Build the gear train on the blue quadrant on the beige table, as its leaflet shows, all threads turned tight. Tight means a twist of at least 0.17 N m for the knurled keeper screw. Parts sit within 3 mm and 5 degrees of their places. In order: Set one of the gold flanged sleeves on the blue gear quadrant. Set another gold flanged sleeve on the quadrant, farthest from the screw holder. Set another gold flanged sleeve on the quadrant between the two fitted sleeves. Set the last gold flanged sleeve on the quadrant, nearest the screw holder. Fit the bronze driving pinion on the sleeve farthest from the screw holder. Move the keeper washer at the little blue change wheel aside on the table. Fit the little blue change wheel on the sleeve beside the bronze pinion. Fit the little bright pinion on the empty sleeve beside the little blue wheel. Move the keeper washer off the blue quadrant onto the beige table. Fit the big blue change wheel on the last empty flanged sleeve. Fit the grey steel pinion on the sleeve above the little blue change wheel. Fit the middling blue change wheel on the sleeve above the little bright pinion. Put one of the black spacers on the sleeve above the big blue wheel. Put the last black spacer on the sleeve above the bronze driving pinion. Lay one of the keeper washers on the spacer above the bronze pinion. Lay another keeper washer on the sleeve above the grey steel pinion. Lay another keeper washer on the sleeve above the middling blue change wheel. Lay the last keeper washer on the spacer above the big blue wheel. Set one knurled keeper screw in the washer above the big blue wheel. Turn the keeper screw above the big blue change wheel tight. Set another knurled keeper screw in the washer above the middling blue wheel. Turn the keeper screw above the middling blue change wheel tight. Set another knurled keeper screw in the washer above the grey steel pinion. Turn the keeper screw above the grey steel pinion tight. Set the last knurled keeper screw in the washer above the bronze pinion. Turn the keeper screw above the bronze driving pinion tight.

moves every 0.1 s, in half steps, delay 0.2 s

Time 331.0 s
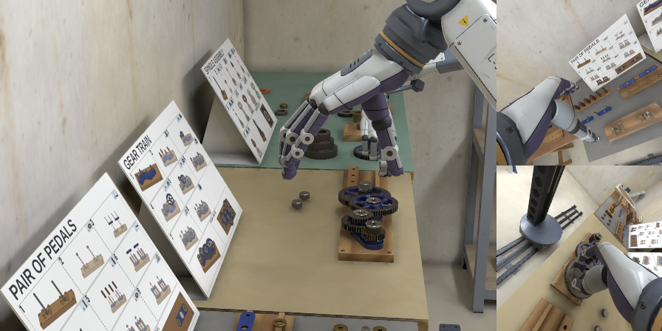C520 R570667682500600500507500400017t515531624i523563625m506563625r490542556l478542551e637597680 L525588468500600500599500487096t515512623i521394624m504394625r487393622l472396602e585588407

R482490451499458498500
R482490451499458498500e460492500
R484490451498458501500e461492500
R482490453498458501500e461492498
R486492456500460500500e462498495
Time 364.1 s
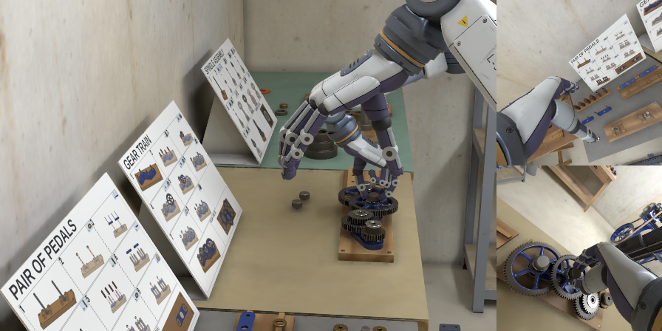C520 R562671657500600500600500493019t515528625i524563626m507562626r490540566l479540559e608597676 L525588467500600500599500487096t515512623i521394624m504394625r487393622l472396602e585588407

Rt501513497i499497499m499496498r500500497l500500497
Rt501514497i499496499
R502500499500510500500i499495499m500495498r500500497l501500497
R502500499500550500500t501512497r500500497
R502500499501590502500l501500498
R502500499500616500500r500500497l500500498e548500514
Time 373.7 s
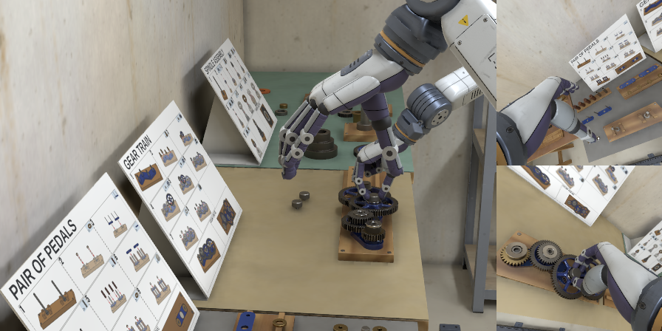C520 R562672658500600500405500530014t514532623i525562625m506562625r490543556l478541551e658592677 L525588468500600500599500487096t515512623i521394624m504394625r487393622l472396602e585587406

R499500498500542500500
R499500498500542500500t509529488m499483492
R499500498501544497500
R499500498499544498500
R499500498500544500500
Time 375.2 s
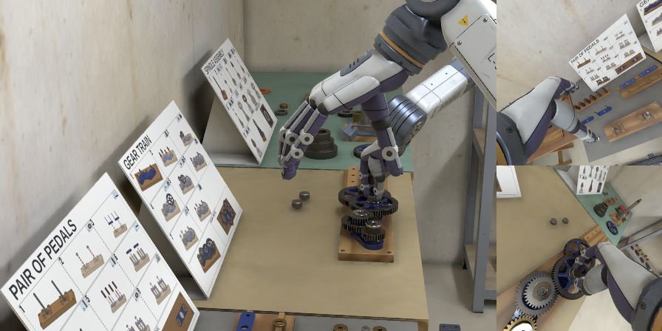C520 R561672657500600500481500598014t510532623i524561625m507563626r490543556l478541551e630600680 L525588468500600500599500487096t515512623i521394624m504394625r487393622l472396602e585587406

R500502500500502500500
hold
Rt515529488m498481491
Rt509514496i498493498m499491496
Rt500499500i500501500m499500500
Rt500498500i500502500m500502500
Rt501496500i500504500m500504500
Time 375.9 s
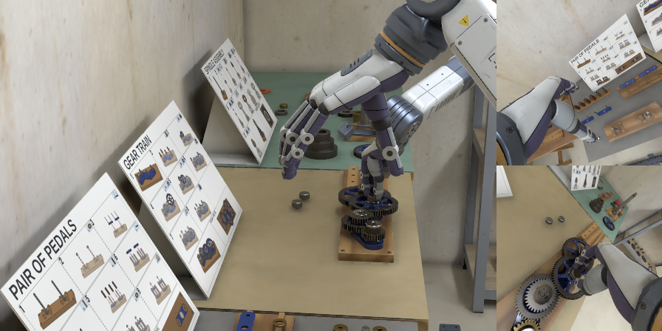C520 R561672657500600500486500599015t510532623i524561625m508564626r490543556l478541551e629600680 L525588468500600500599500487096t515512623i521394624m504394625r487393622l472396602e585587406

Rt503494500i500506500m500505499r500499502l500499501
R500500500t504495500i500507500r500499504l501497503
Rt504497501i500503500m499502500r500497505l500498505
Rm499500500r500499506
R500498500500472500500l500500502
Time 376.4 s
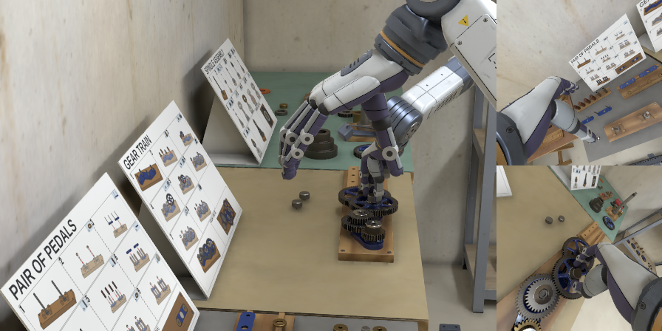C520 R561672657500600500486500599029t513525623i524569625m507570625r490542559l479539553e629600680 L525588467500600500599500487096t515512623i521394624m504394625r487393622l472396602e585587406

R503498501500430500500r500501503l501500502
R505500502500396500500t501501500r500500502
R507500502500384500500r500500502l500500502e621468491
R504498500501406502500l500500502
R500498500501450502500
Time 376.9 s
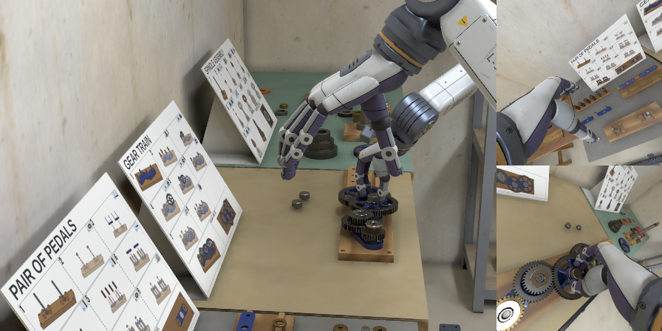C520 R562672657501600500442500581029t515524624i524569625m506569625r490541565l479539558e640597680 L525588468500600500599500487096t515512623i521394624m504394625r487393622l472396602e585587406

R497498499
hold
hold
Rt500505500i500497500m500495500r500499500
hold
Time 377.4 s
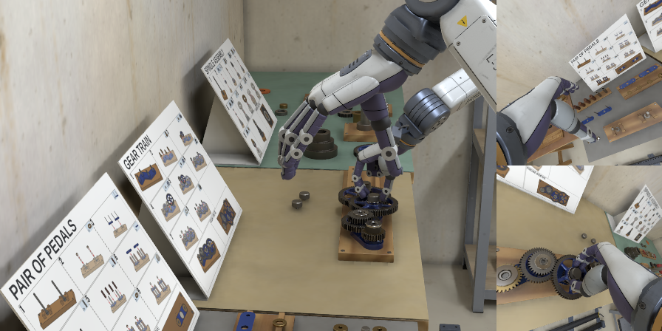C520 R562672657500600501419500559029t515525624i524569625m506569625r490541566l479539559e652594679 L525588467500600500599500487096t515512623i521394624m504394625r487393622l472396602e585588407

Rt500504500i500496500m500495500
Rt500504500i500497500m500495500
Rt500504500i500496500m500499500
Rt500499500i499501500
Rt501513496i499495499m500493497r500501499l500500499
Rt502524491i498489497m499487495r500500497l501500497
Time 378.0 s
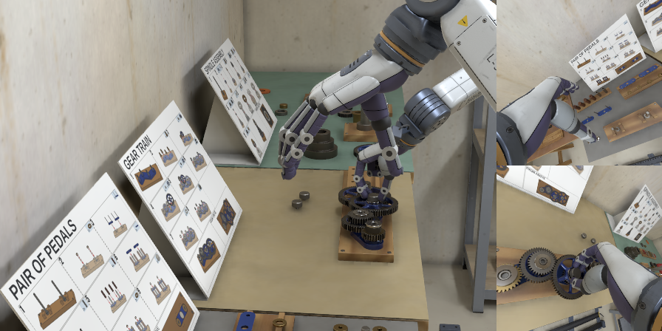C520 R562672658500600501419500559019t515530625i524564625m506564626r490540566l479539559e652594679 L525588468500600500599500487096t515512623i521394624m504394625r487393622l472396602e585588407

R500500500500502500500m499488495
R500500500500516500500i498489496m499488495r500500497l501501497
R500500500500530500500r500500497
R497500499500538500500r500500497l500500498
R497500499500540500500r500500497l500500498
R500500500500540500500t505524491i498489497m500487495r500500497l500500498
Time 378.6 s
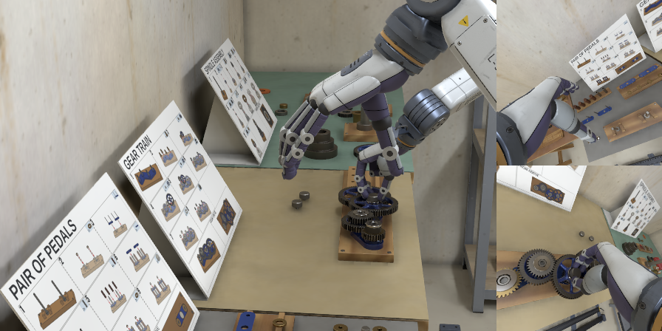C520 R562672657500600500425500567015t514532624i524563625m506562625r490540562l479540555e650595679 L525588467500600500599500487096t515512623i521394624m504394625r487393622l472396602e585588407

R500500500500540500500t507527489i498488496m500486494l500501498
R500500500500540500500t509530487i498487495m500484492r500501498l500501498
R500500500500540500500t511531487i497486495m499483492e455508504
R500500500500540500500i497487495l500501499
R500500500499540498500t514530486m498481491r499501499
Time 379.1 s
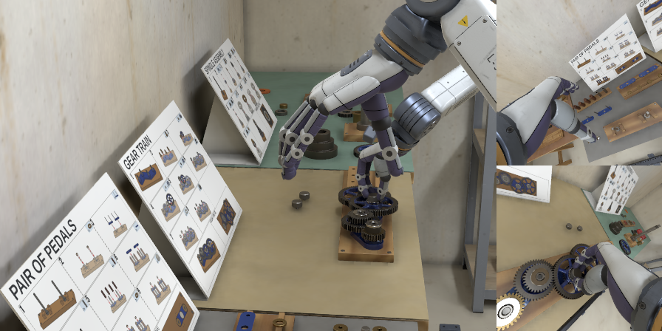C520 R562672657500600500451500587014t509533623i525561624m507563625r491540558l479540552e640598680 L525588467500600500599500487096t515512623i521394624m504394625r487393622l472396602e585588407

R500500500499540498500
R501500502500536500500t517530487r499501499
R501500502500524500500
R498500501t519529487i496485494m502484492r500502499
Rm502487494
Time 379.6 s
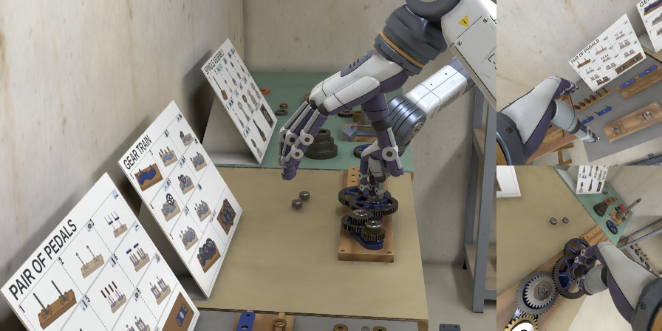C520 R562672657500600500481500598011t506535622i525561624m504561625r490542556l478541551e630600680 L525588467500600500599500487096t515512623i521394624m504394625r487393622l472396602e585587406

hold
Rt515528488
Rt508514495i498492497m500494497
Rt499500500i501500500m500501500
Rt500498500i500502500m500503500
Rt501496500i500504500m500504500
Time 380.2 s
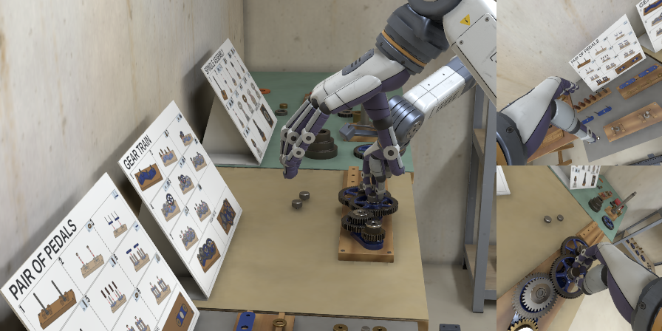C520 R563672658501600500486500599012t509534623i525563625m506560624r490543556l478541551e629600680 L525588468500600500599500487096t515512623i521394624m504394625r487393622l472396602e585587406

Rt504492500i499507500m500507500r500498502l500499502
R496500500500500500500t506492501i499505500m500506500r500499504l500499503
Rt505495501i499501500m500505500r500498507l501497504
Rt503499501m500502501l501499505
R500498500i499499500r500500503
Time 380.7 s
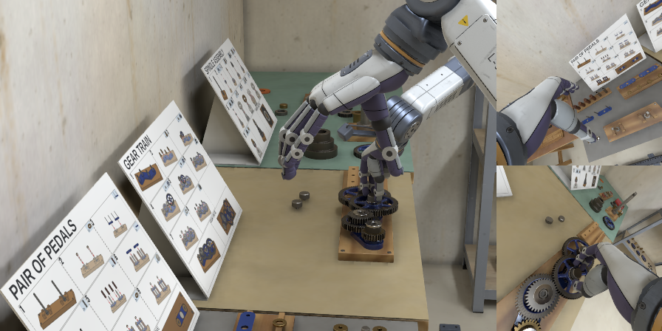C520 R561672657500600500486500599028t512526623i525570625m506568625r490542558l478541553e629601680 L525588467500600500599500487096t515512623i521394624m504394625r487393622l472396602e585587406

Rm500499500r500500502l500500503
Rr500500502
Rl500500502
R502490499r500500502
R500478500r500499501
R496470506500498500500
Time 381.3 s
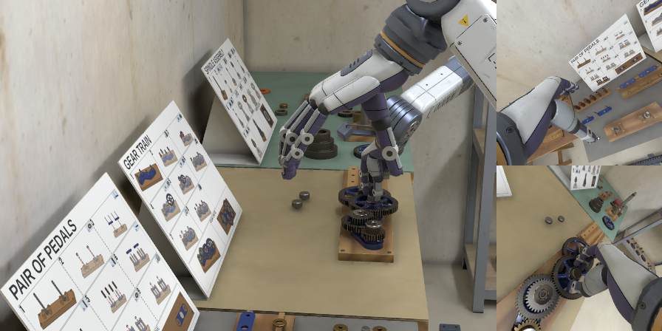C520 R561672657500600500486500599029t514525624i524569625m506569625r490541565l478539559e629600680 L525588468500600500599500487096t515512623i521394624m504394625r487393622l472396602e585587406

R487470516500494500500
R473474536500488500500
R453482558500482500500
R443492575500476500500
R434496585501472502500
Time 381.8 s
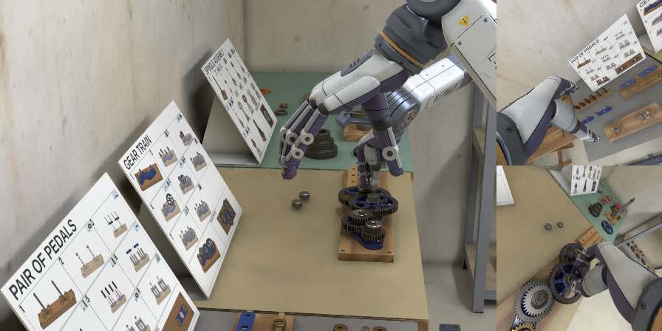C520 R559665660500600500482500598029t514525624i524569625m506569625r490540566l478539560e631599680 L525588467500600500599500487096t515512623i521394624m504394625r487393622l472396602e585587406

R430500588501472502500
R430502588501472502500
R430504588500470500500e481496501
R430506588500470500500e476496498 Le498506501
R437516581501474502500e470498499
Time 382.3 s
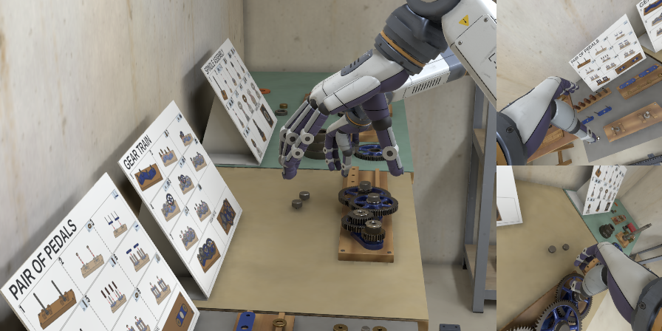C520 R544664680500600500462500592029t515525624i524569625m506569625r490540566l478539560e632598680 L525588468500600500599500487096t515512623i521394624m504394625r487393622l472396602e585587406

R444530572501476502500
R456544555501482502500
R471554537501488502500
R484550519501494502500
R494534507
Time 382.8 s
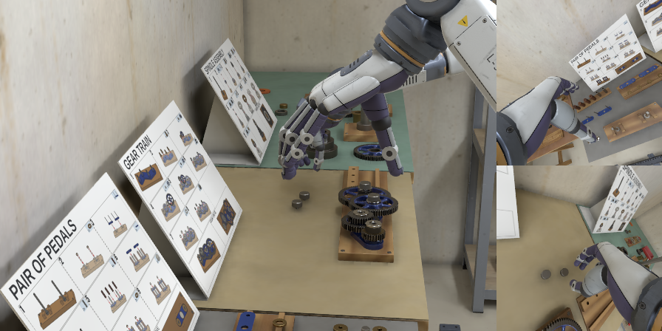C520 R529669699500600500443501582029t515525624i524569625m506569625r490540566l478539560e624599680 L525588468500600500599500487096t515512623i521394624m504394625r487393622l472396602e585588407

R498518501
R500510500
hold
R500502500
hold
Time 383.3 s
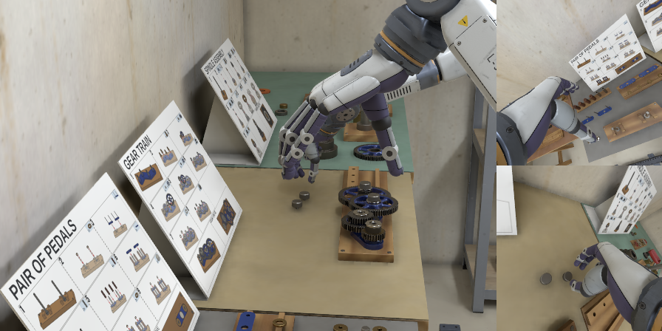C520 R527677702500600500441500581029t515525624i524569625m506569625r490540566l478539560e621601679 L525588468500600500599500487096t515512623i521394624m504394625r487393622l472396602e585588407

hold
R500502500t500498500i500502500m500502500
R500516500
R500530500
R500542500m500501500
R500544500
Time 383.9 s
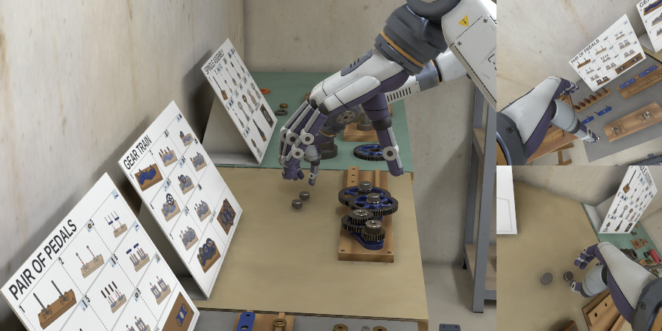C520 R527679702500600500441500581032t514523624i524571625m506571625r490540566l478539560e621601679 L525588467500600500599500487096t515512623i521394624m504394625r487393622l472396602e585588407

R499538498
R500526500
R500512500
hold
hold
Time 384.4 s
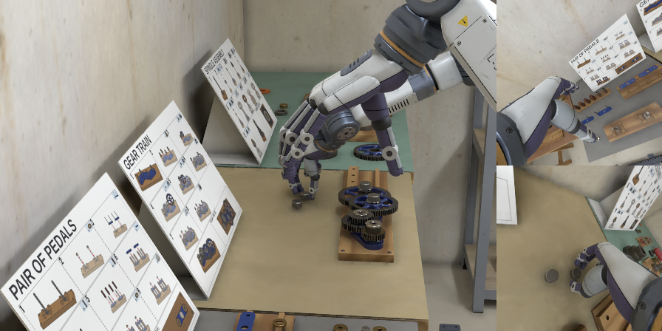C520 R527688702500600500441500581033t514523624i524571625m506571625r490540566l478539560e618604678 L525588468500600500599500487096t515512623i521394624m504394625r487393622l472396602e585588407

hold
Rt501512500i500490500m500489500
Rm500488500
Rt500505500i500492500m500493500
Rt500504499i499500500m500500499l501500499
Rt501511496i499498499m500498498r500500497l501500497
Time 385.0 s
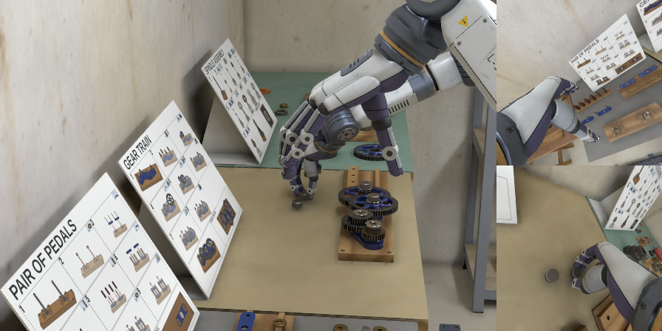C520 R527688702500600500441500581018t515530625i524564625m506563626r490540566l478539560e618604678 L525588468500600500599500487096t515512623i521394624m504394625r487393622l472396602e585588407

Rt502517494i499495498m500495497
R500492500t501514495m500493497r500500497l501500497
R500478500t501514496i499490497m500491497r500500497l501500498
R502462493500498500500l500500498
R508456482500496500500r500500497l500500498
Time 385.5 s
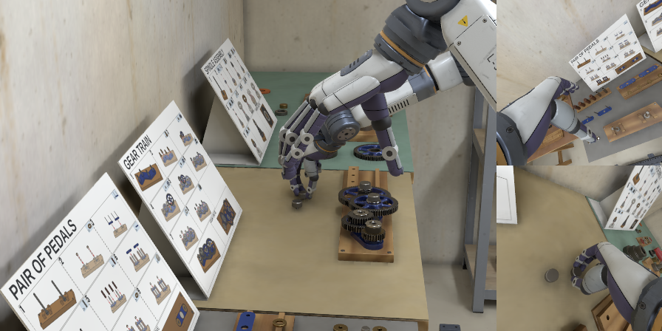C520 R527687702500600500441500581016t515533624i524565625m506564625r490540562l479539556e618604678 L525588468500600500599500487096t515512623i521394624m504394625r487393622l472396602e585588407

R518456461500490500500t501516495i498492498l500500498
R530458431500484500500r500501497l500501498
R540460408500478500500
R545464398500476500500
R545468393499474498500r500501499l500501498
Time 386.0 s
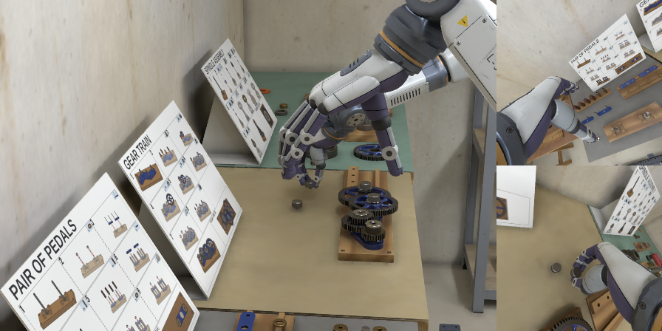C520 R531677692500600500435500576016t515532624i524564625m507563625r490540558l479540553e625601680 L525588468500600500599500487096t515512623i521394624m504394625r487393622l472396602e585588407

R545470393499474498500
R547470391499474498500
R547472393500476500500r499501499l500501500
R545472393498476501500
R544472400497476499500
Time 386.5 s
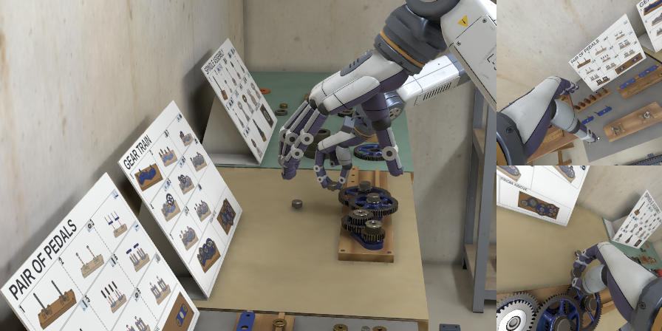C520 R542669666500600501420500560016t515532624i524564625m507563625r490541557l478541551e637598680 L525588468500600500599500487096t515512623i521394624m504394625r487393622l472396602e585588407

R541476410499478498500
R534480425499482498500
R524486444500486500500
R514490463
R507496480499496498500
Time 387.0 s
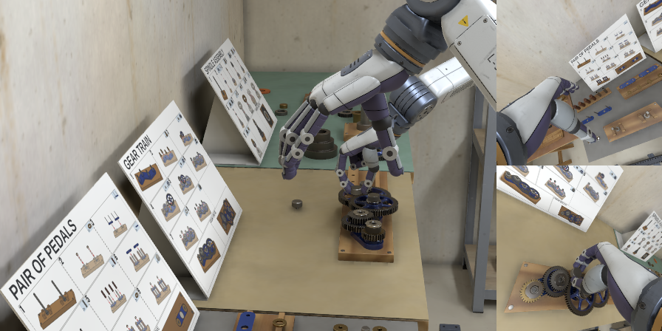C520 R552663644500600501411500545016t515532624i524564625m507563625r490542556l478542551e641596680 L525588467500600500599500487096t515512623i521394624m504394625r487393622l472396602e585588407

R502502493
R498504501
R499506503
hold
R501502502
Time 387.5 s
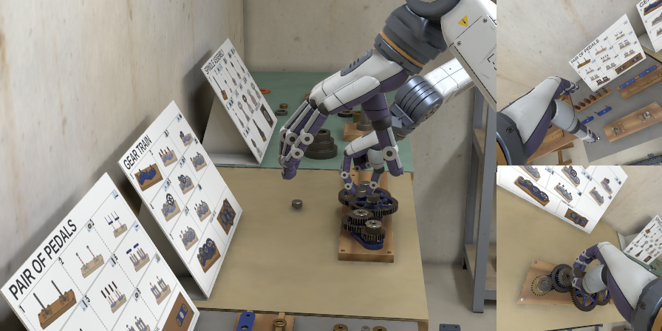C520 R553662641500600500409500542016t515532624i524564625m507563625r490542556l478542551e640597680 L525588468500600500599500487096t515512623i521394624m504394625r487393622l472396602e585588407

hold
hold
hold
R500512500
R499524498
R499536498
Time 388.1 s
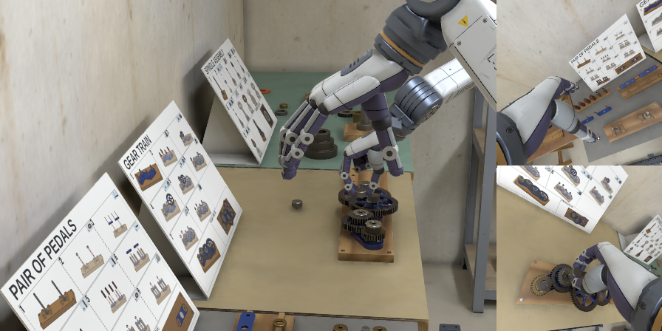C520 R553663641500600500409500542016t515532624i524564625m507563625r490542556l478542551e641597680 L525588468500600500599500487096t515512623i521394624m504394625r487393622l472396602e585588407

R498538501
R500532500
R502520499
R500508500
hold
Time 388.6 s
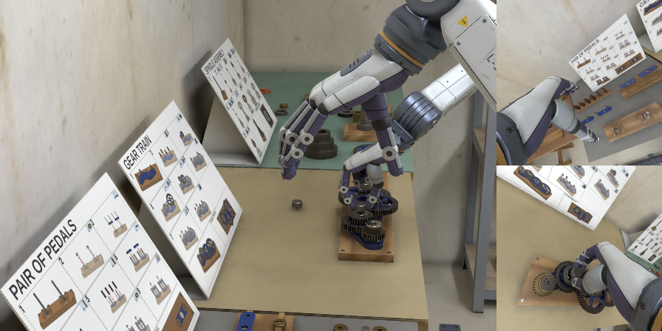C520 R553671641501600500409501542016t515532624i524563625m507563625r490542556l478542551e638598680 L525588468500600500599500487096t515512623i521394624m504394625r487393622l472396602e585588407

hold
hold
R498502501500544500500e456508502
R498502501500588500500
R497502499500616500500e374528488
R498502501500620500500
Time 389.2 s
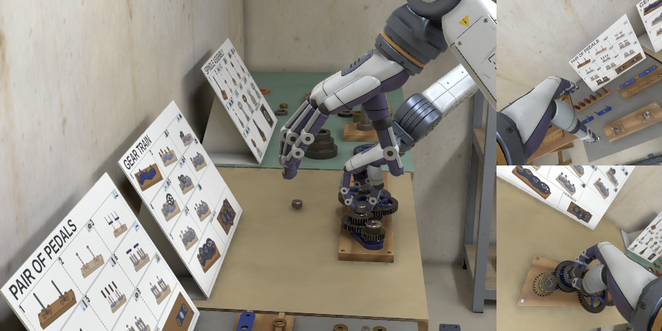C520 R553671641500600500413500549016t515532624i524563625m506563625r490542556l478542551e636599680 L525588468500600500599500487096t515512623i521394624m504394625r487393622l472396602e585588407

R498500501502620499500
R500500500502614499500e396524468
R500500500501576497500
R501500502501534497500
R501500502
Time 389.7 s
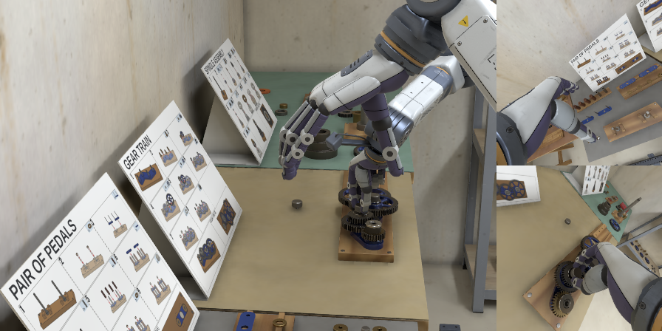C520 R553671640499600500491500600016t514531624i524563625m506563625r490542556l478542551e609605676 L525588467500600500599500487096t515512623i521394624m504394625r487393622l472396602e585588407

R501500502500502500500
hold
Rt504516495i499494498m499493497r500501499
Rt502508498i500497499m500497499r500501500
R501500502500496500500t499500500i500500501m501500500r500499500
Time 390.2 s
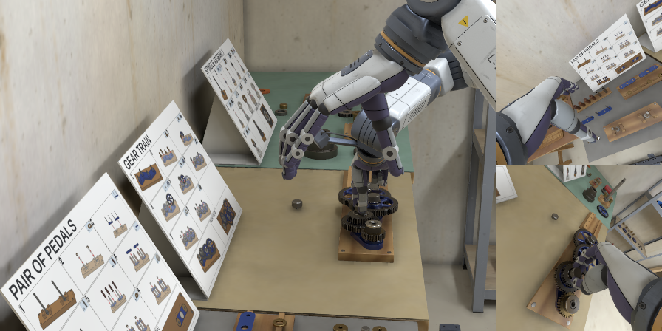C520 R553671640500600500506500600016t514531624i523563625m506563625r490542556l478542551e605606675 L525588467500600500599500487096t515512623i521394624m504394625r487393622l472396602e585588407

R501500502500472500500t499498500i500502500m501502500r500499500
R500500500500432500500t499497500i500504500m500504500
R500500500500400500500t500496500i500505500m500505500
R502498499500384500500i500503500m500503500
R502498499500378500500m500502500r500499502l500499502
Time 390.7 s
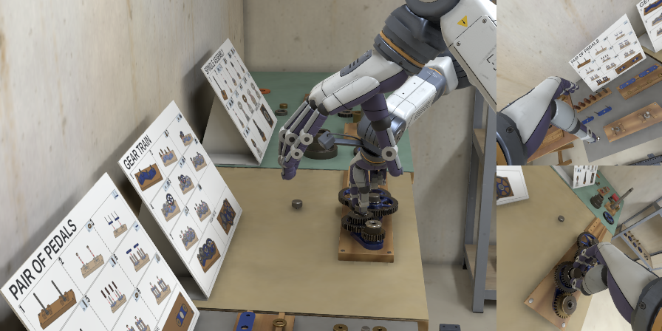C520 R553671641500600500487500599022t514528624i524565625m507565625r490542556l478542551e609605676 L525588467500600500599500487096t515512623i521394624m504394625r487393622l472396602e585588407

R500498500500376500500r500499504l500499503
R500496500498384501500t501499500l501498505
R500496500498394501500r500499506l500499503
R500498500498404501500i500501500l500500503
R500500500499414503500r500500504l500500502
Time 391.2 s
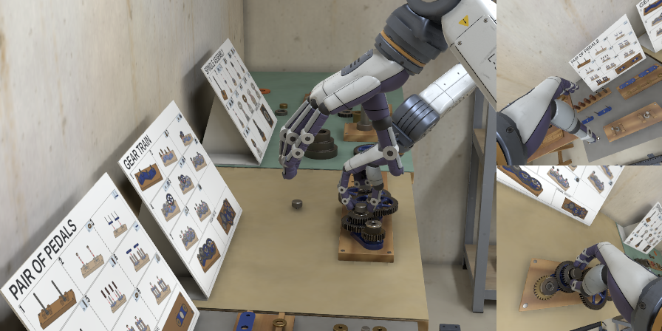C520 R553671641501600500410501544028t514525624i524568625m507569625r490541560l478541554e637598680 L525588468500600500599500487096t515512623i521394624m504394625r487393622l472396602e585588407

R499498503499424503500r500500502
R499498503498428501500l501500501
R499500503498430501500r500500501l501500501
R498500501498430501500
R500500500500430500500l500499501
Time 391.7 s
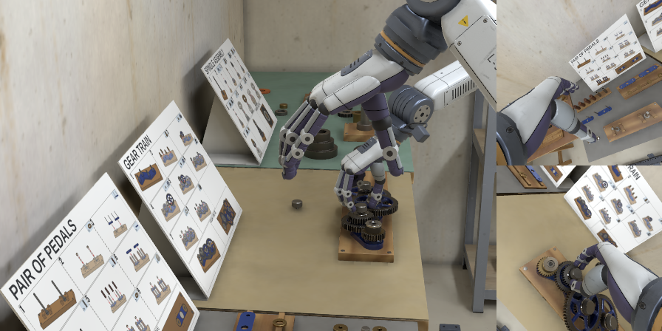C520 R553671641501600501404501474029t515525624i524569625m507569625r490540565l478540558e647595679 L525588467500600500599500487096t515512623i521394624m504394625r487393622l472396602e585588407

R499500498500426500500
R499500498498416501500
R499500498498402501500
R500502500498390501500e416514499 Le501500502
R499502498500384500500
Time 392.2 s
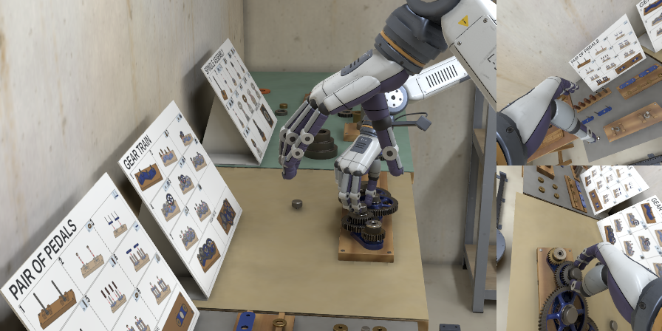C520 R553671641500600501436501423029t515525624i524569625m507569625r490540566l478539559e641597680 L525588468500600500599500487096t515512623i521394624m504394625r487393622l472396602e585588407

R498500501500380500500
R500502500500380500500
R500502500500380500500e400508478
R500502500502378499500
R500500500502378499500
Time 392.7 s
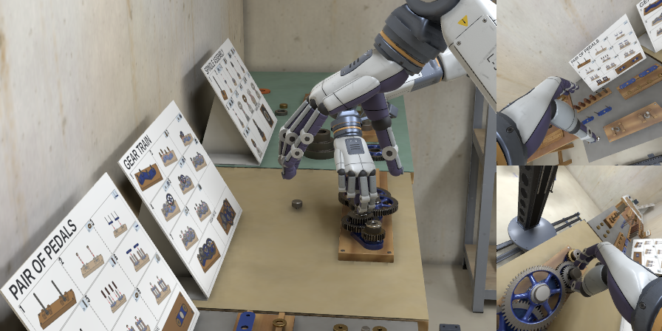C520 R553671641499600499527500404029t515525624i524569625m507569625r490540566l478539559e619601679 L525588468500600500599500487096t515512623i521394624m504394625r487393622l472396602e585588407

R500502500502378499500
R501502502503378501500e439500474
R501502502503380501500
R500500500502410499500
R500500500502454499500
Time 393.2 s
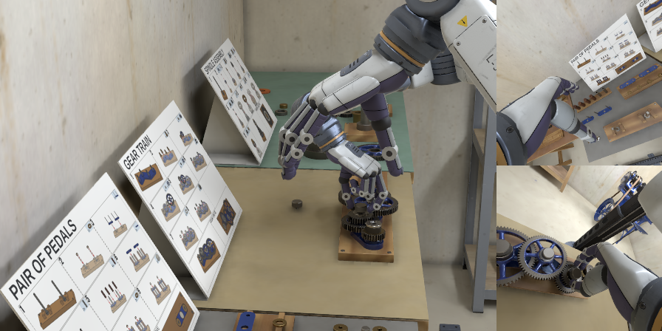C520 R553671641500600499596500473029t515525624i524569625m507569625r490540566l478539559e599602673 L525588467500600500599500487096t515512623i521394624m504394625r487393622l472396602e585588407

hold
hold
hold
Rt500505500i500495500m500495500
hold
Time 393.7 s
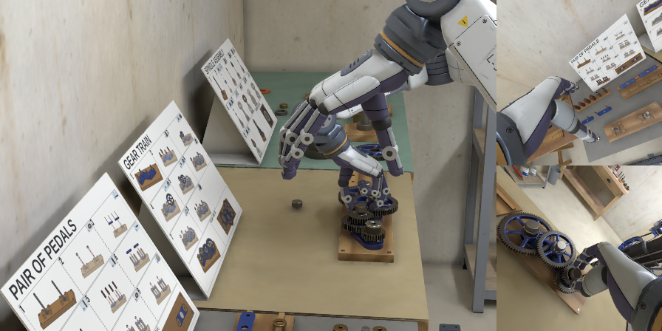C520 R553671641500600500599500513029t515525624i524569625m507569625r490540566l478539559e596602671 L525588468500600500599500487096t515512623i521394624m504394625r487393622l472396602e584588407

Rt500505500i500495500m500495500
Rt500500499i500495500m500495500
Rt500501500i500499500m499500500
Rt500506499i499499499m499498499r500500499
Rt501511497i499497498m500497498r500500497l501500497
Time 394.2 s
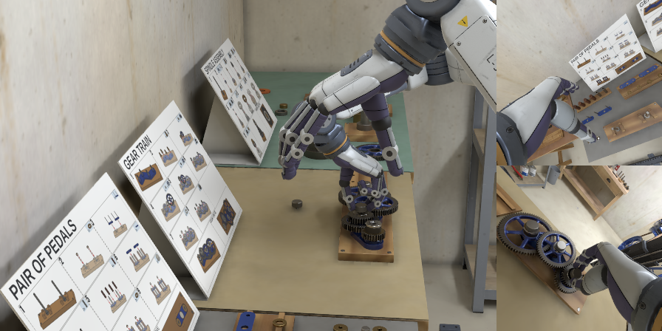C520 R553671641500600500599500513020t515528624i524563626m507563626r490540566l478539559e596602671 L525588468500600500599500487096t515512623i521394624m504394625r487393622l472396602e584588407

Rt501513497i499496499m500496498
R500500500500514500500t501511497m500496498r500500497
R502500499500554500500i499495499m500495498r500500497l501501498
R502500499500594500500l501501498e529498515
R502500499500616500500r500500497l500501498
R502500499500620500500
